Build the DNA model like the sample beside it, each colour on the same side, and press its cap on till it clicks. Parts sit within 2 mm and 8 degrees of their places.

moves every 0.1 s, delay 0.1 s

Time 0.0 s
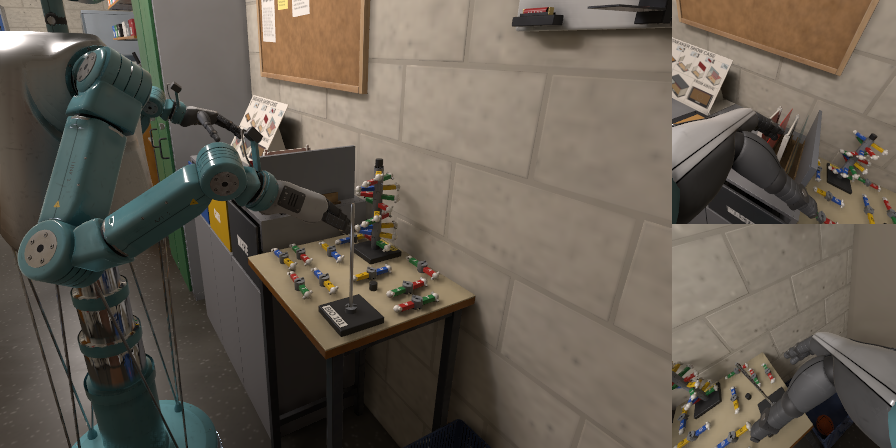C523 R493572438516557580593519468096t515488623i521606624m504606625e398574400 L424560568577555468464496407096t515512623i521394624m504394625e322581567

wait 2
L502497499500501499500
L504492497500502499500e504495508
L506487496500503498500e507491515
L508483495500504498500e509488519
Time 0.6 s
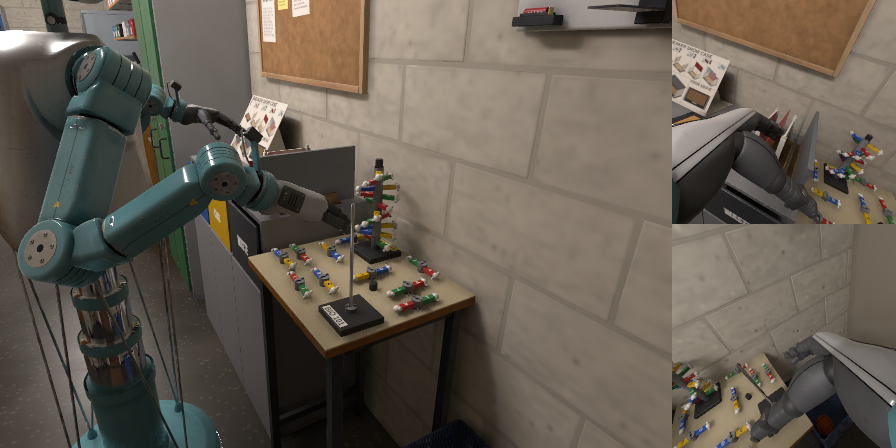C523 R493572438516557580593519468096t515488623i521606624m504606625e398574400 L425557566577554466461497408096t515512623i521394624m504394625e323579570

L509480493500505497500e511484522
L509477491501505497500e512479526
L509475491501506497500e513475529
L508472491501506498500e514470530
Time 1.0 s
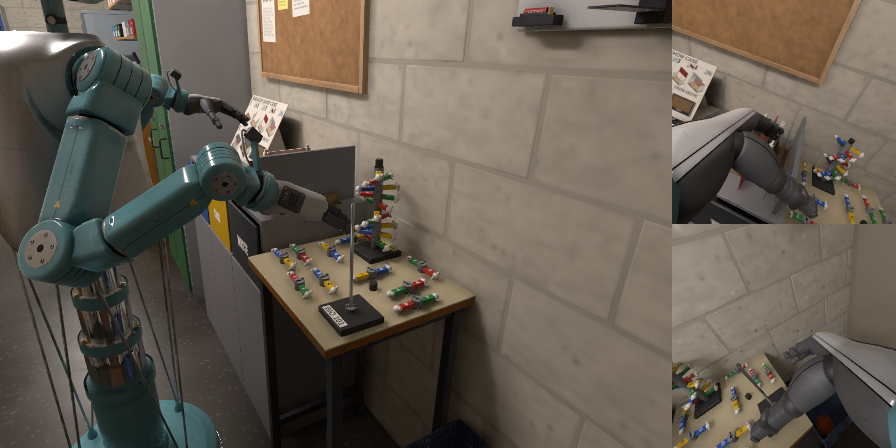C523 R493572438516557580593519468096t515488623i521606624m504606625e398574400 L429547563577551461454500411096t515512623i521394624m504394625e329570581

L507472492501506499500e513465530
L505472493501505500500e511460530
L503474494501504501500e508457529
L500474496e506454527
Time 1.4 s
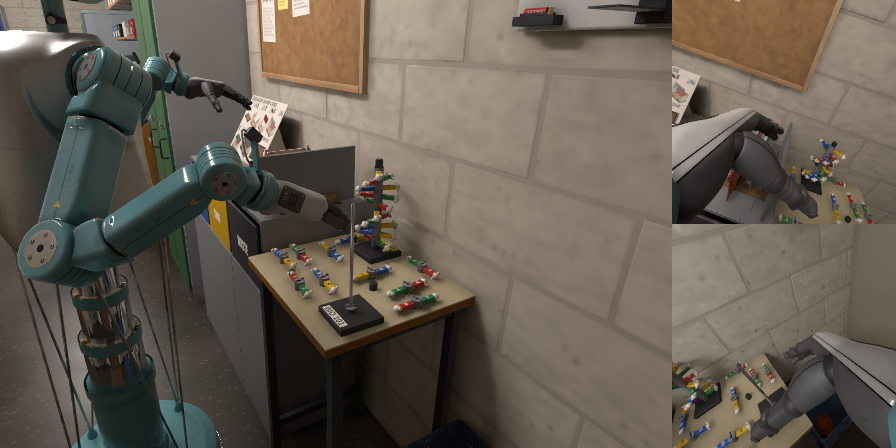C523 R493572438516557580593519468096t515488623i521606624m504606625e398574400 L431536559574551456448501414096t515512623i521394624m504394625e334554593

L499475499501501502500e503452524
L497476502501500502500e499451520
L495476505500498502500e496451516
L494478506500496503500e495453513
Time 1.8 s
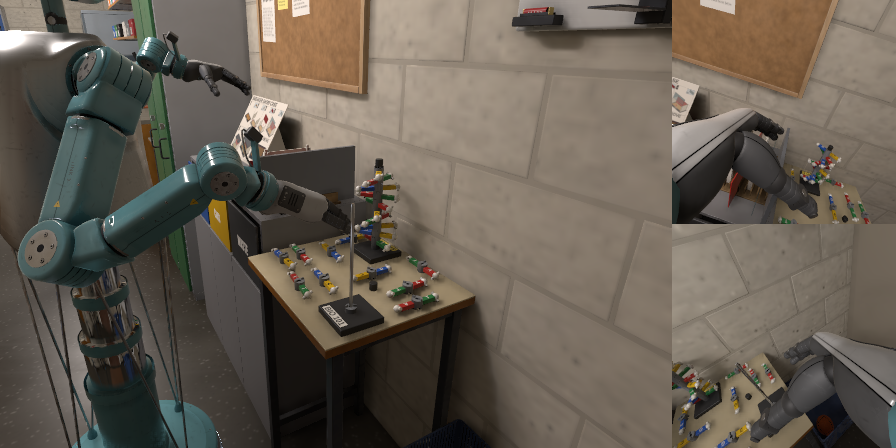C523 R493572439516557580593519468096t515488623i521606624m504606625e398574400 L430526560573554457449501414096t515512623i521394624m504394625e334533602

L493479508500495503500e493455509
L493480509499495502500e490459506
L492481509499494501500e489463504
L492482509499494501500e489467502
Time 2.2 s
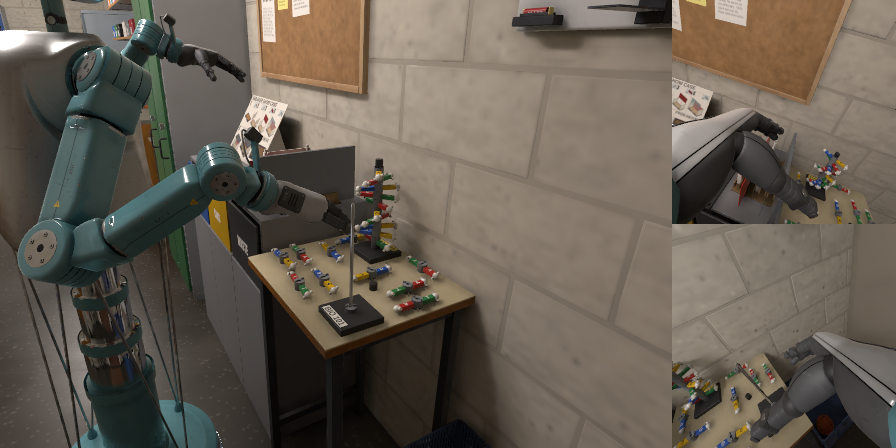C523 R493572438516557580593519468096t515488623i521606624m504606625e398574400 L427517564574556463456499410096t515512623i521394624m504394625e330516605

L492484508499495500500e489474500
L493487507499495500500e490479500
L495490506499496500500e493483500
L497493504499497500500e496490499
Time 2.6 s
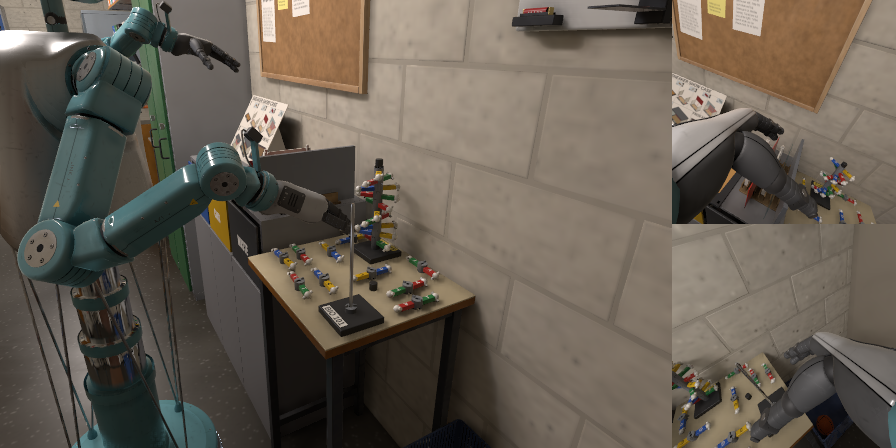C523 R493572438516557580593519468096t515488623i521606624m504606625e398574400 L424511567577555467463497407096t515512623i521394624m504394625e326506605

L498496502e498495499
Le498498500
L500499500
hold
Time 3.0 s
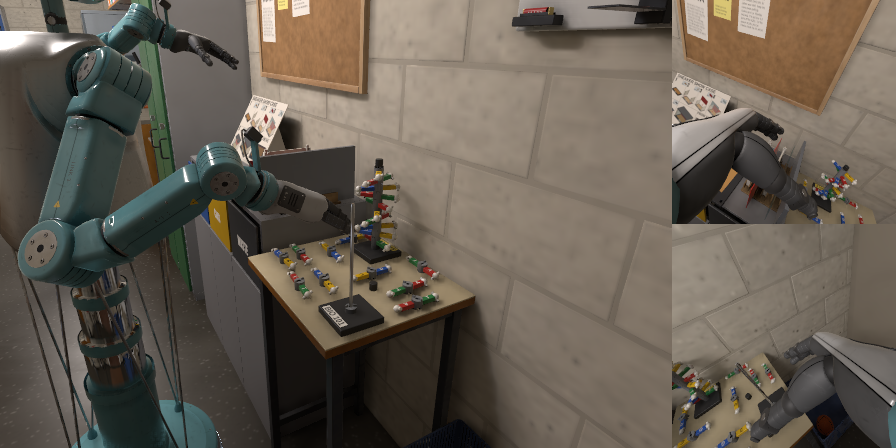C523 R493572438516557580593519468096t515488623i521606624m504606625e398574400 L424510568577555468464497407096t515512623i521394624m504394625e325505605

hold
L500500500 B501501499
B507506491
B517515478
B528525465
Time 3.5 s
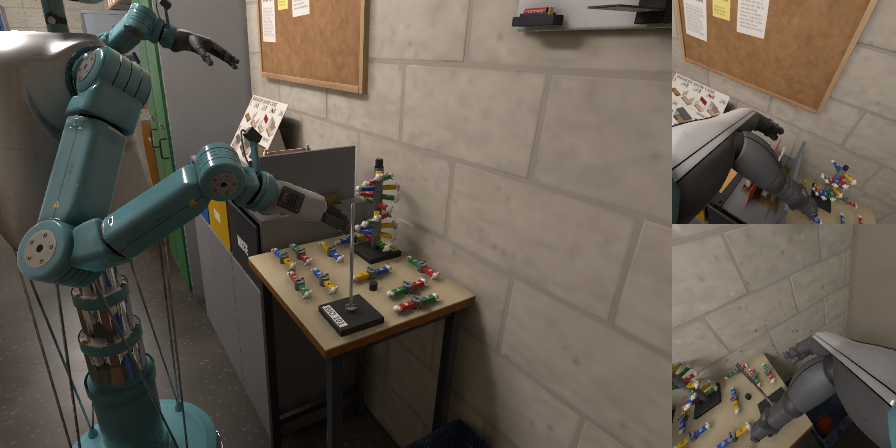C523 R492572438517557580592519467096t515488623i521606624m504606625e396574403 L425510568577555467462497407096t515512623i521394624m504394625e329505610

B537532456
B543535449
B544536447
B541534450
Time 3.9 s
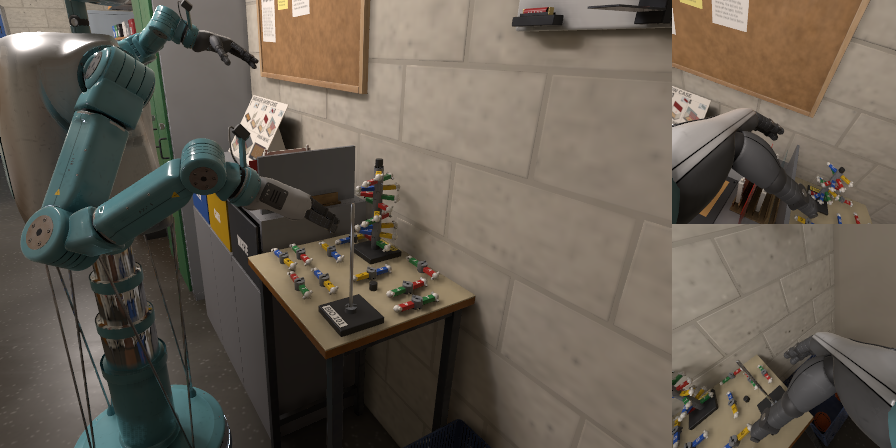C523 R487572442528557577587519454096t515488623i521606624m504606625e386574422 L439510581571555456449497414096t515512623i521394624m504394625e351505637

B534529458
B525522468
B515513481
hold
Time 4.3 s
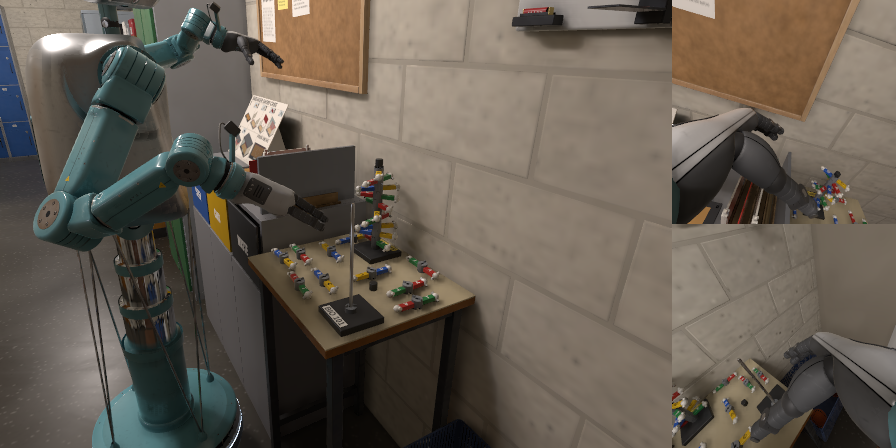C523 R483572446537558573581519444096t515488623i521606624m504606625e381574435 L452510589565555448439496421096t515512623i521394624m504394625e369505652

hold
hold
hold
hold
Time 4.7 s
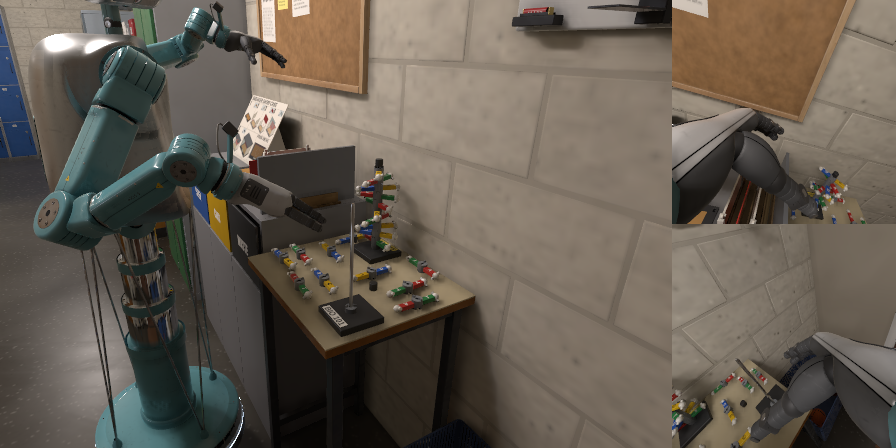C523 R483572444538557573580519444096t515488623i521606624m504606625e381574435 L452510588565555448439497421096t515512623i521394624m504394625e368505652

hold
hold
hold
hold
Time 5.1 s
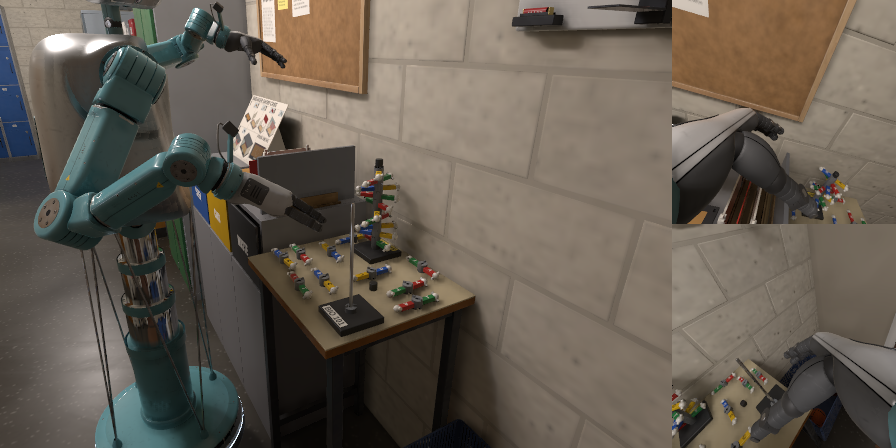C523 R483572445537557573580519444096t515488623i521606624m504606625e381574435 L453510588565555448439497421096t515512623i521394624m504394625e368505652

Re501502498 Le501501500
R500499500 L500499500
Re503506496 Le502504500
Re504508495 Le503505499
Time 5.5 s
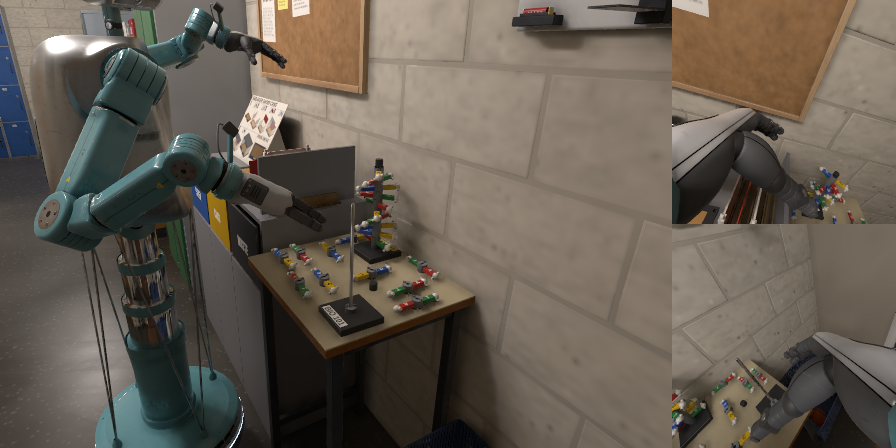C523 R483572445538557573580519444096t515488623i521606624m504606625e382575434 L453510588565555448439497421096t515512623i521394624m504394625e369505652

Re505510493 Le503507499
Re505510492 Le503506499
Re506511492 Le504507499
Re507511492 Le505508499
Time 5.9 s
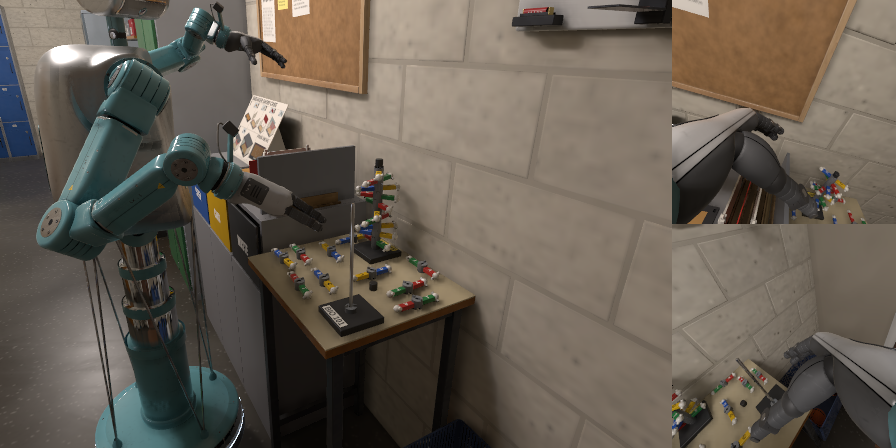C523 R483572445538557573580519444096t515488623i521606624m504606625e384580431 L453510588565555448439497421096t515512623i521394624m504394625e370508652

R500499500e507511491 L500499500e505509499
Re508512491 Le505509499
Re508512491 Le505509498
Re508511491 Le506509498
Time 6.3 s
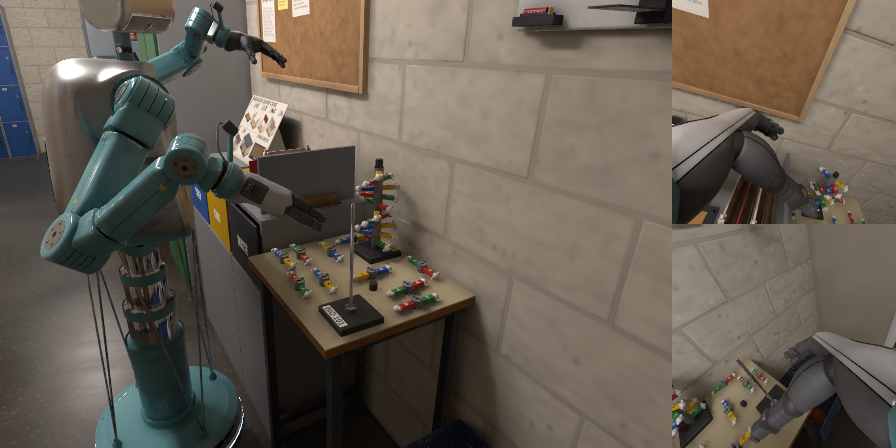C523 R483572445538558573580519444096t515488623i521606624m504606625e387585427 L453510588565555448439497421096t515512623i521394624m504394625e373512651

Re508511491 Le506509498
R500500500e508511492 Le506510498
Re509510492 Le506510498
Re509510492 Le506509498
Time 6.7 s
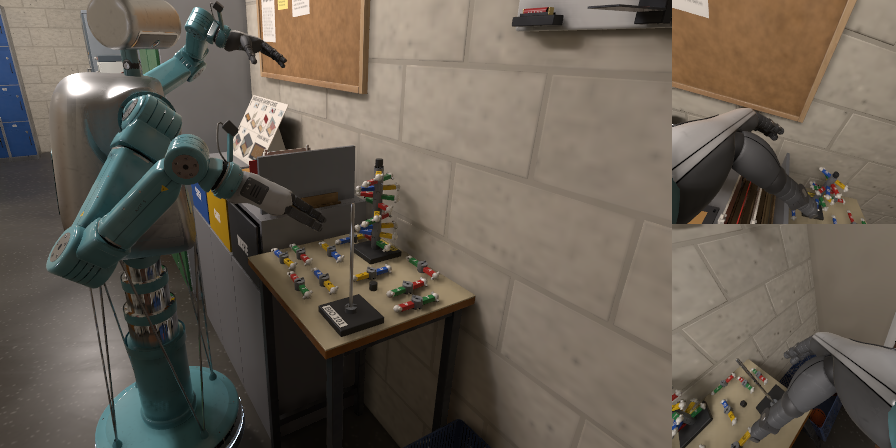C523 R483572445538557573580519444096t515488623i521606624m504606625e391589423 L453510588565555448439496421096t515512623i521394624m504394625e375516650

Re509510492 Le506509498
R500500500e510510493 L500500500e506510498
Re510510493 Le507510497
Re509508494 Le506509497
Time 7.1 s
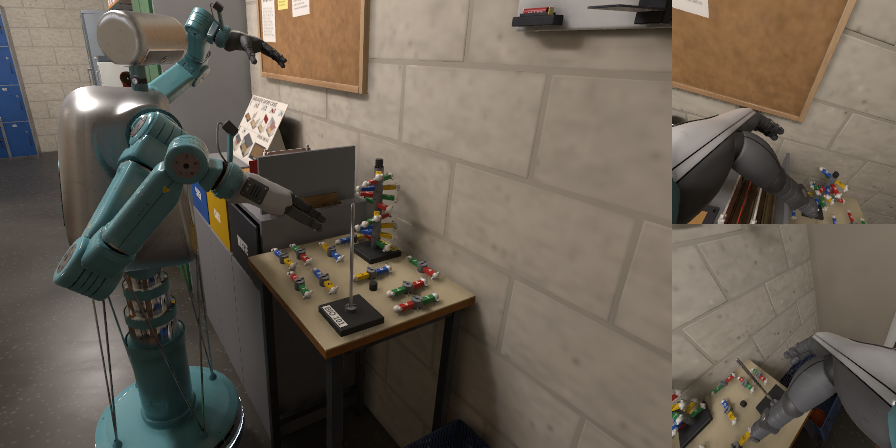C523 R483572445538558573580519444096t515488623i521606624m504606625e395593420 L453510588565555448439497421096t515512623i521394624m504394625e378520649

Re507506495 L500501500e505507498
R500501500e505505497 Le503505499
Re502503498
hold
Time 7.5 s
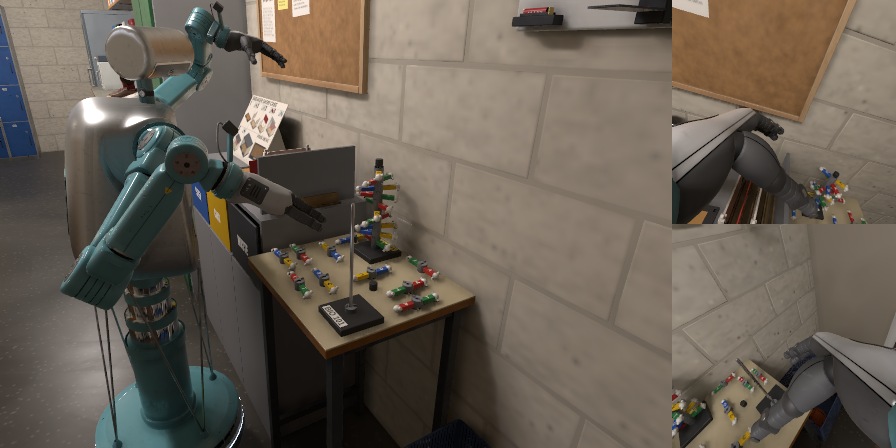C523 R483572445538557573580519444096t515488623i521606624m504606625e397596419 L453510588565555448439497421096t515512623i521394624m504394625e379523649

hold
hold
hold
hold
hold
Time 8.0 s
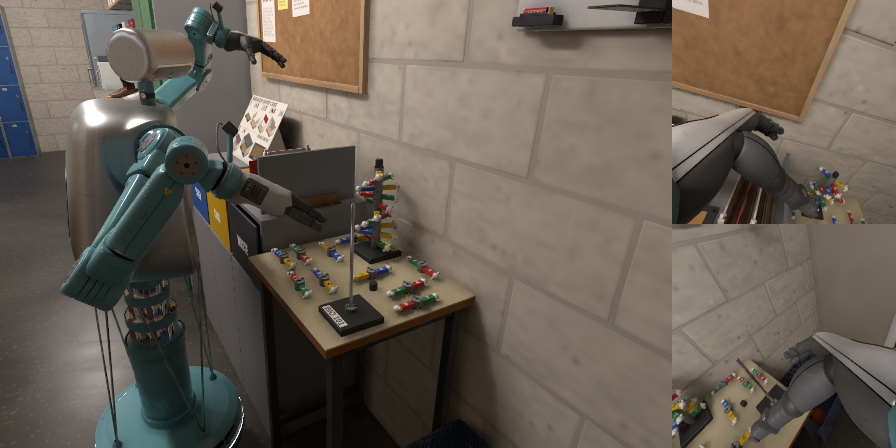C523 R483572445537557573580519444096t515488623i521606624m504606625e397595419 L453510588565555448439497421096t515512623i521394624m504394625e380523649

hold
Ri499500500m500496500
Ri497500500m500476497
Ri496500500m501449480
Ri495500500m502444456
Rm502464456
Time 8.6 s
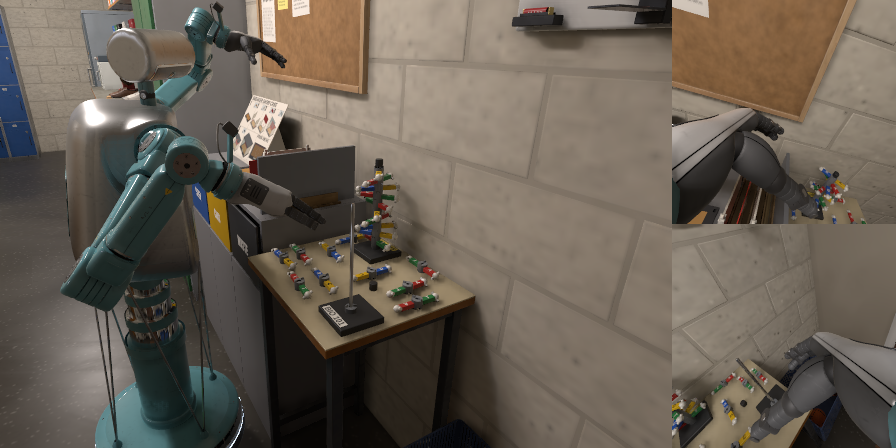C523 R483572445537557573580519444084t515488623i518605624m505568615e397595419 L453510588565555448439497421096t515512623i521394624m504394625e380523649

Rm501486472
hold
Rm500499494
hold
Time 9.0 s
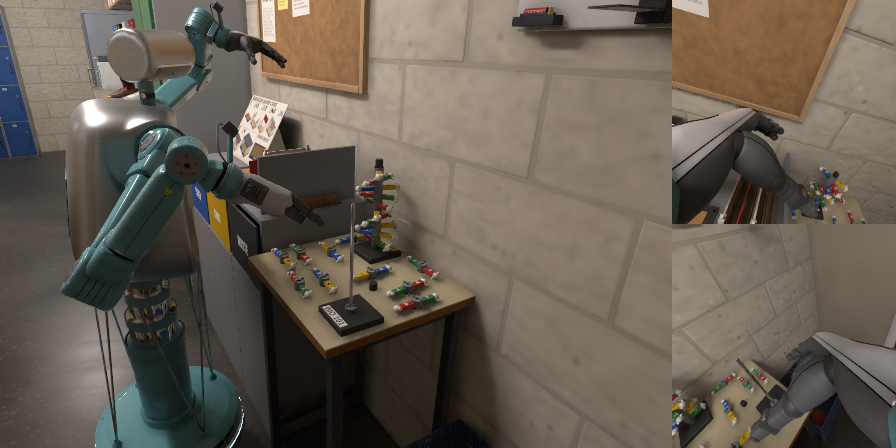C523 R483572445537557573580519444072t515488623i515605624m506543578e397596419 L453510588565555448439497421096t515512623i521394624m504394625e380523649

hold
R501502501500499500500
R502508504498497501500
R504516508496494501500e504507503
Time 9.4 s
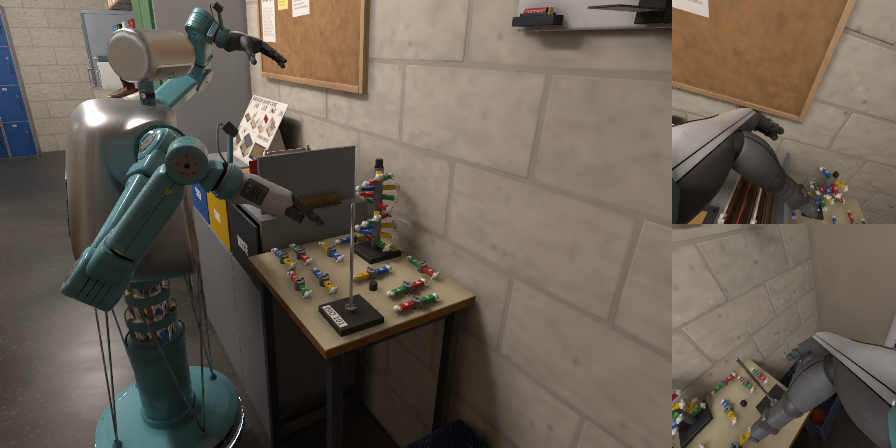C523 R483573445537558573581519444072t515488623i515605624m506544574e397596419 L453510588565555448439497421096t515512623i521394624m504394625e380523649

R506525514495490502500e506510505
R507532519494485502500e506510506
R507538524492482501500e505512508
R505544530491479500500e505515510
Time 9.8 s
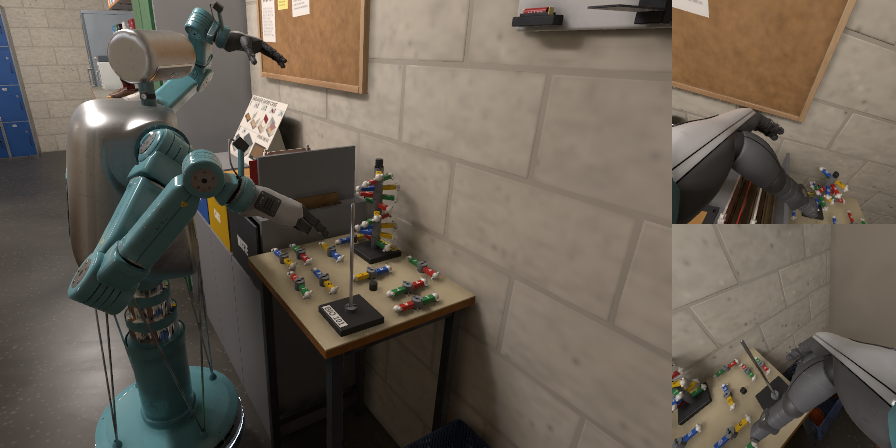C523 R485585452522564573589517458072t515488623i515605624m506544574e399600421 L453510588565555448439497421096t515512623i521394624m504394625e380523649

R503547537491476500500e507517512
R500547541491474499500e507516513
R496545544491473497500e506515513
R493542546493473495500e506515513
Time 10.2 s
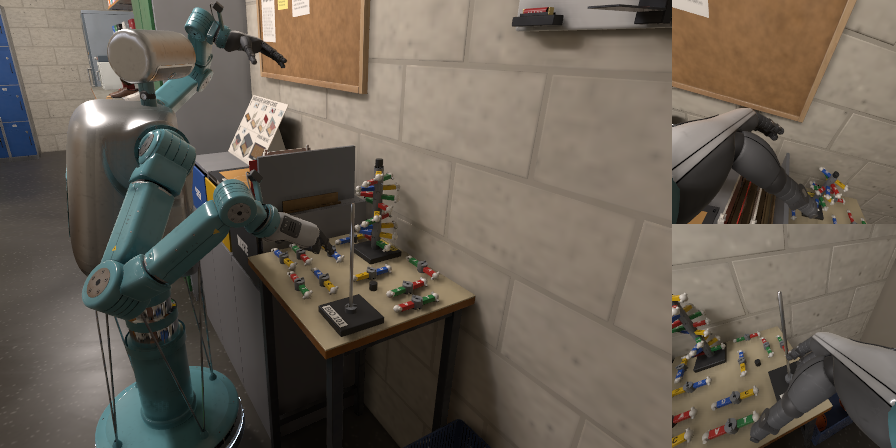C523 R485605468497574567599512490072t515488623i515605624m506544574e402607427 L453510588565555448439497421096t515512623i521394624m504394625e380523649

R491538546494474495500e506515514
R490533542495476494500e506513513
R489527537496479494500e504511511
R489520531497482495500e504509509
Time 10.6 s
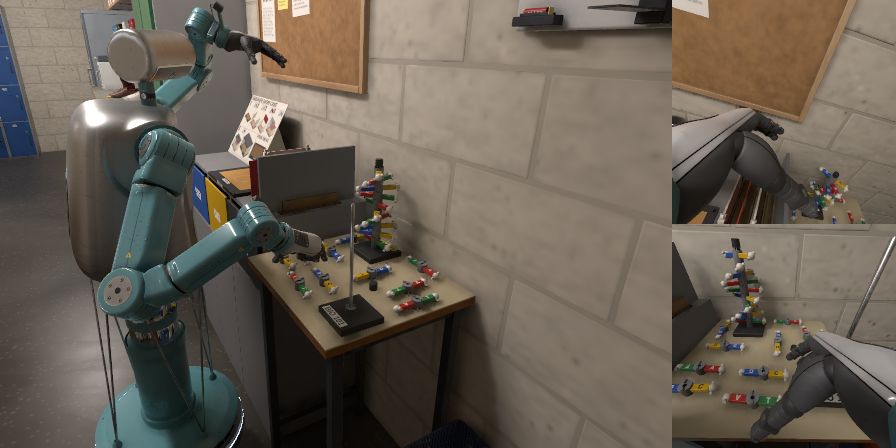C523 R480621486480580557596505527072t515488623i515605624m506544574e405613432 L453510588565555448439497421096t515512623i521394624m504394625e380523649

R491514524499487496500
R494508515500492497500
R498504506
R500501501500499499500
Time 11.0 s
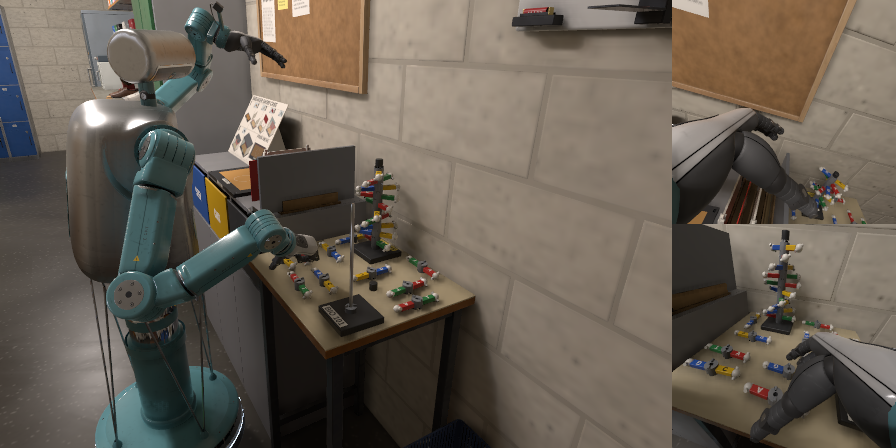C523 R477626495476582551590500543072t515488623i515605624m506544574e405615434 L453510588565555448439497421096t515512623i521394624m504394625e380523649

hold
hold
hold
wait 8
R510499503499501500500t500504501i500491502
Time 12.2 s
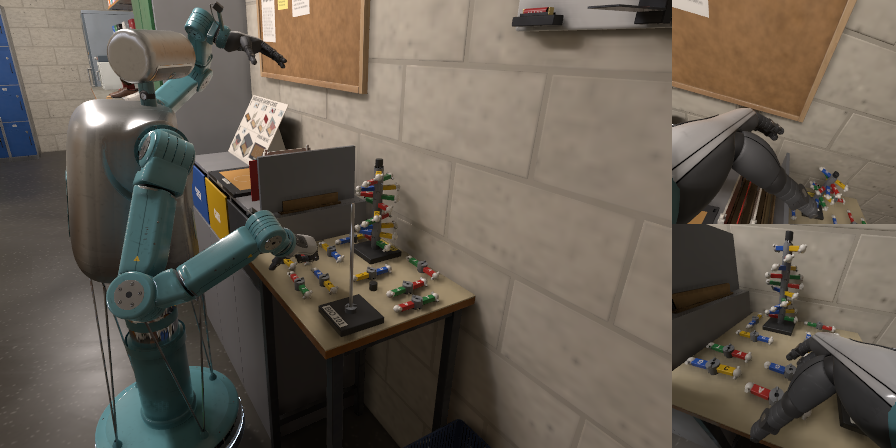C523 R477626495476582551590500543072t515488623i515605624m506544574e405615434 L453510588565555448439497421096t515512623i521394624m504394625e380523649

R522498506499504500500t500509502i500485502
R535497510499508500500t500511501i500484501
R543496513498512499500t500513500i500488500
R547495514497514499500t500511500i500489500e541506515
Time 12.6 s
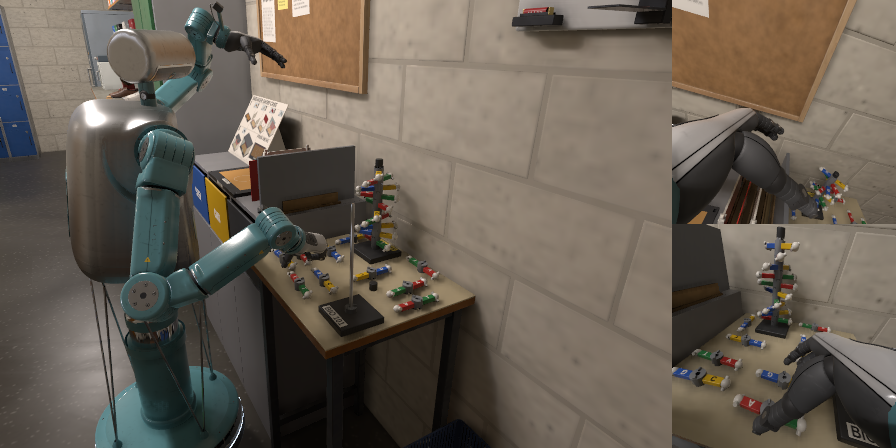C523 R488625498480583552594500535054t515497625i515590626m506544574e418616436 L453510588565555448439497421096t515512623i521394624m504394625e380523649

R548495514497515499500t500511500i500495500
R548494516496515499500t500511500i500495500
R547494518496515499500t500502500
R547494518496515499500t500510500i500487499m500500498
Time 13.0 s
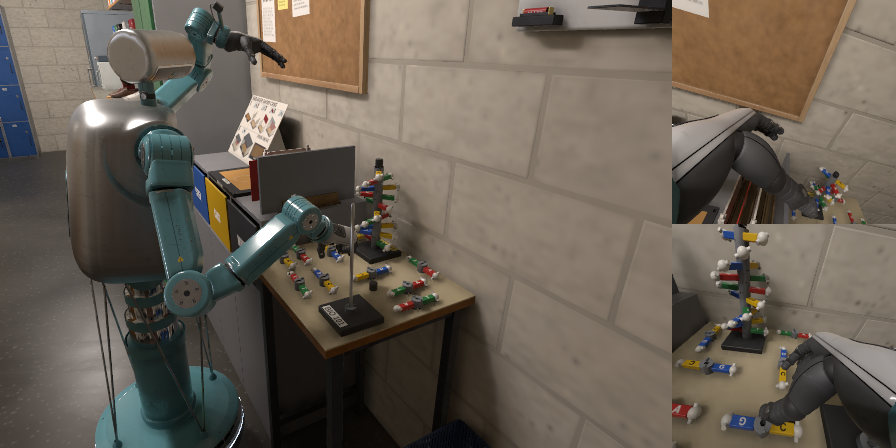C523 R509623505492586550599501515037t515511625i515582626m506544574e436617444 L453510588565555448439497421096t515512623i521394624m504394625e380523648

R548495517496515498500t500502500i500498500m500500501
R548496517496514498500t500503500m500500501
R547497518497511499500
R548498516499507499500
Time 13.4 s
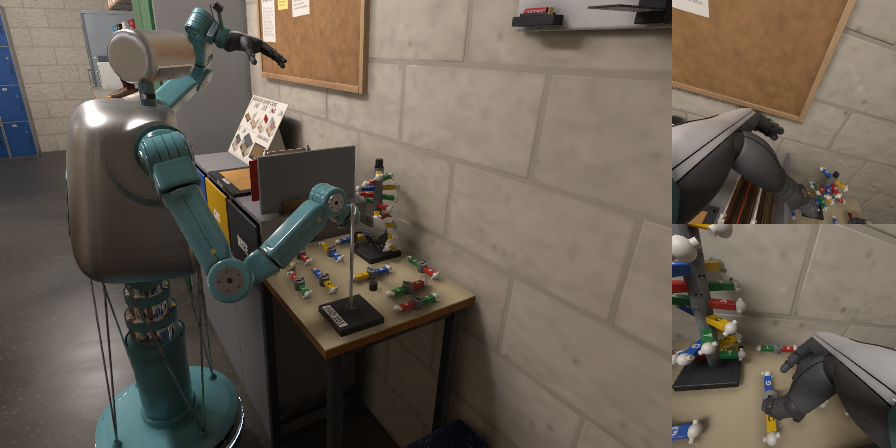C523 R530621512503589546600500494032t515514625i515578625m506544574e453614457 L453510588565555448439497421096t515512623i521394624m504394625e380523648

R550500512
R550504509
R549508506501499500500
R542514500503497500500
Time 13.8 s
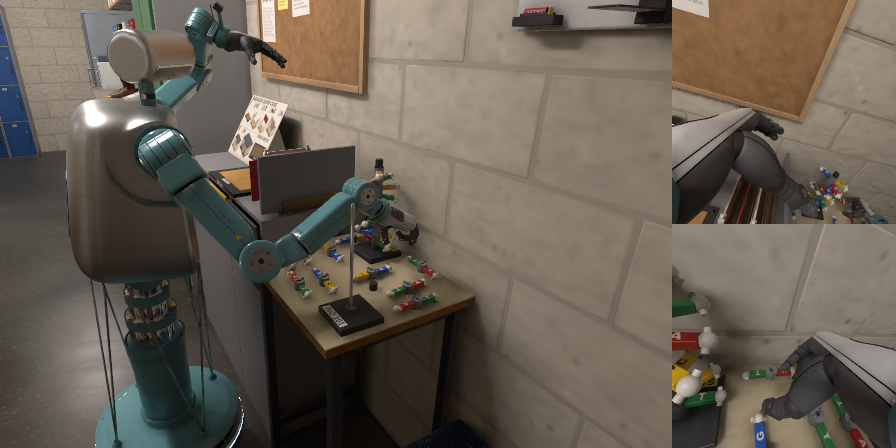C523 R551622517505589545600500490032t515514625i515579626m506544575e465606467 L453510588565555448439497421096t515512623i521394624m504394625e380523648

R533519495504497500500
R521521494503498500500
R511520496502499500500
R504513499501499499500
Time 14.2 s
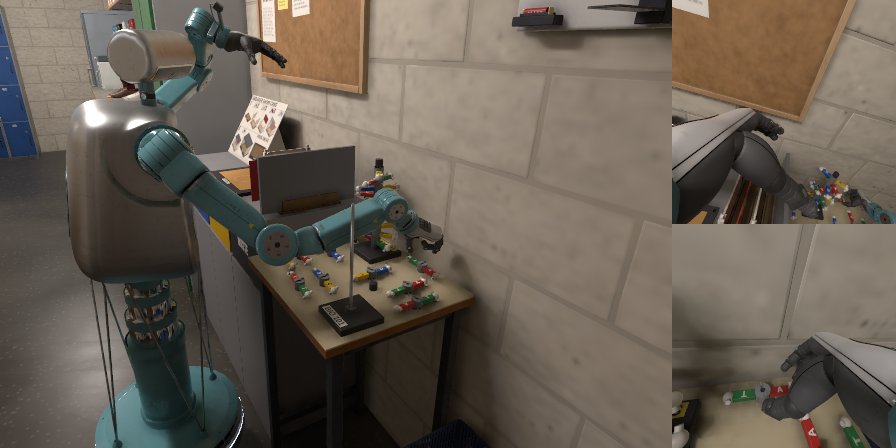C523 R563629515502587549600501494032t515514625i515579626m506544575e470602471 L453510588565555448439497421096t515512623i521394624m504394625e380523649

hold
hold
hold
R500511506t500502500i500497500
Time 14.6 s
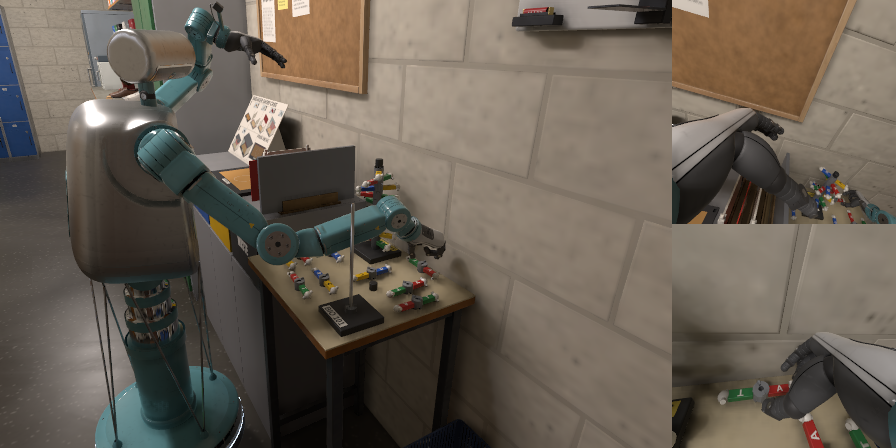C523 R564631515502587550600500495032t515514625i515579626m506544575e470603471 L453510588565555448439497421096t515512623i521394624m504394625e380523649

R501520512500501500500t500504500i500495500
R501522513t500505500
R501519511t500505500i500495500
R500514508t500504500i500495500
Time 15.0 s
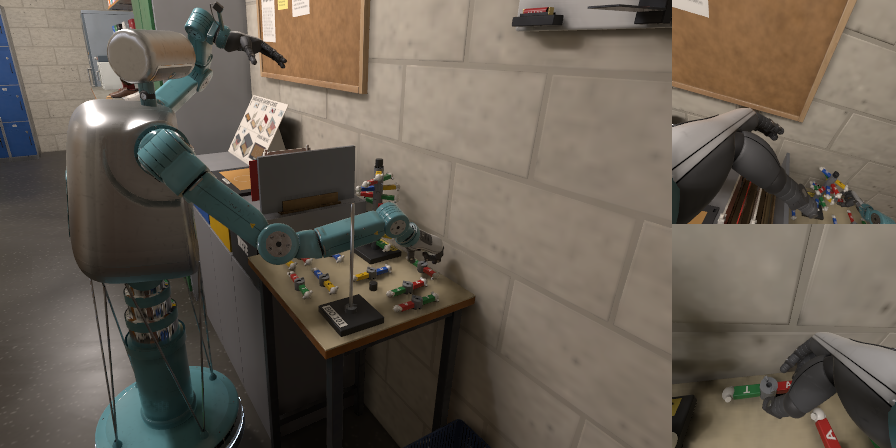C523 R564639519503587550600500494026t515518625i515575626m506544575e469604475 L453510589565555448439497421096t515512623i521394624m504394625e380523649

R500509506t500504500i500495500
Rt500505500i500494500
Rt500505500i500495500
Rt500505500i500494500
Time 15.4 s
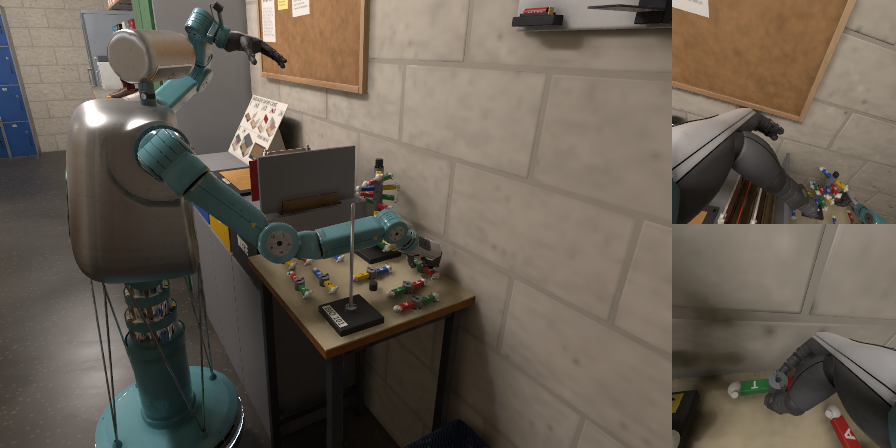C523 R564642521503587550600500494018t516523625i516569626m506544575e469604477 L453510588565555448439497421096t515512623i521394624m504394625e380523649

Rt500505500i500494500
Rt500506500i500494500
R500498500t500504499i500496499m500500499
R499489499t500507498i501493498m500500497
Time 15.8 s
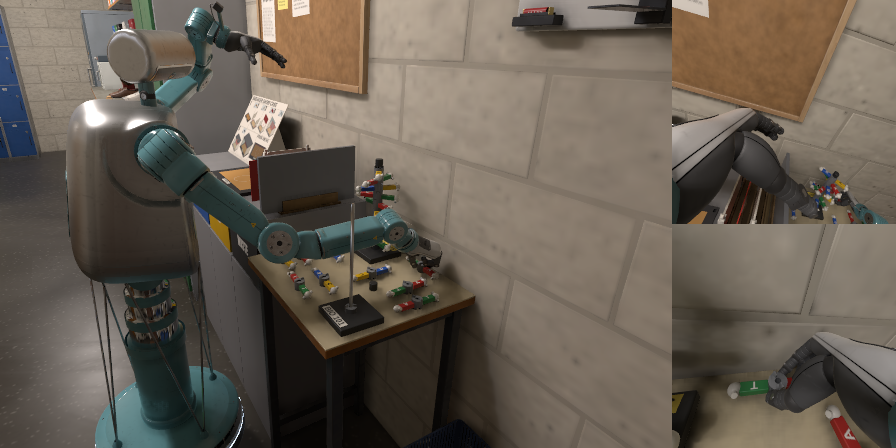C523 R564642521503587550600500494013t516526625i515565626m506544575e469604477 L453510588565555448439497421096t515512623i521394624m504394625e380523649

R497476498
R493461495500501499500t500510498i501491498m500500497
R488451492500502498500m500500497
R483447490501502497500
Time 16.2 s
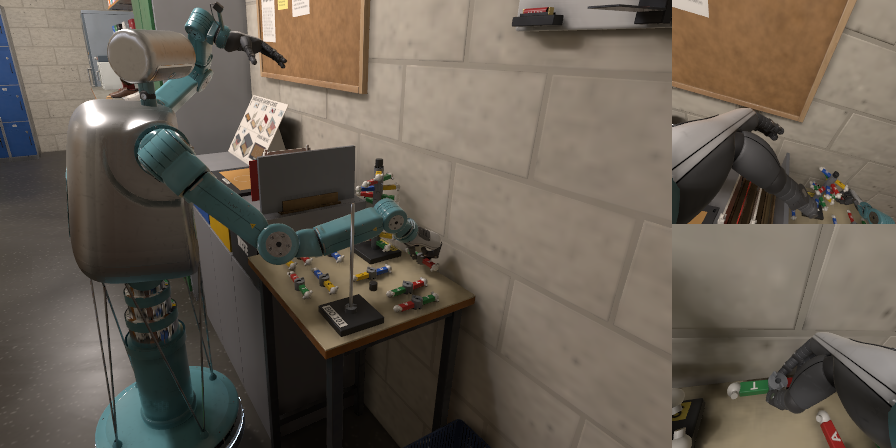C523 R562629520505587550600499493013t515527625i516565626m506544571e468604472 L453510588565555448439497421096t515512623i521394624m504394625e380523649

R481447489501502496500m500500497
R478449489501502495500
R477449487501502494500m500500497
R476451484501502493500
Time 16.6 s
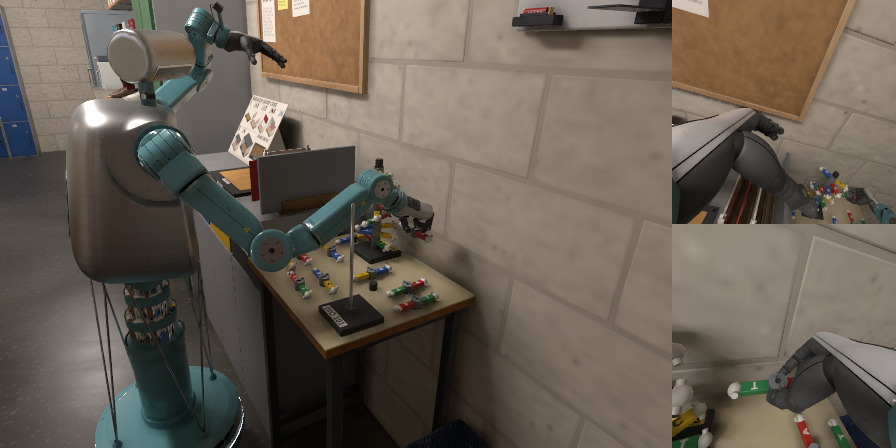C523 R554607515513585550599492489013t515527625i515565626m506544568e466605465 L453510588565555448439497421096t515512623i521394624m504394625e380523649

R476452481502501493500t501509498m500500497
R477454476503500493500
R477456472504500493500
R477458469505499493500
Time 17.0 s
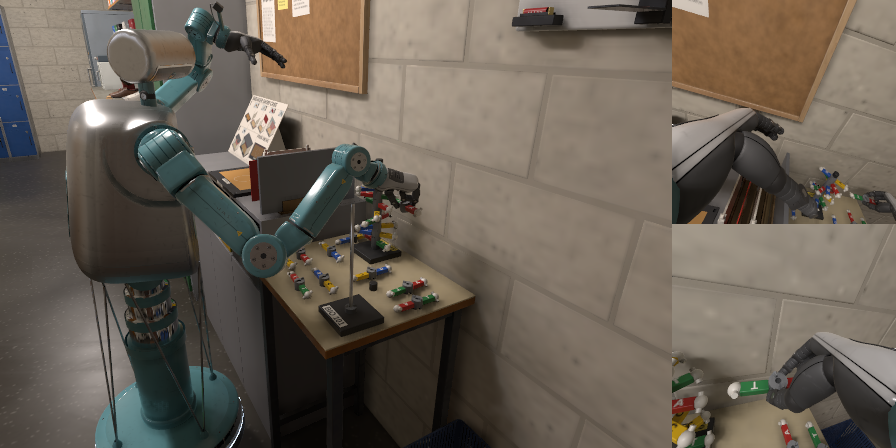C523 R544587506523582553597481487013t515527625i515565626m506544565e464604456 L453510588565555448439497421096t515512623i521394624m504394625e380523649

R477460467504498493500
R477463464503498495500
R476465462502499498500
R475470459501498502500
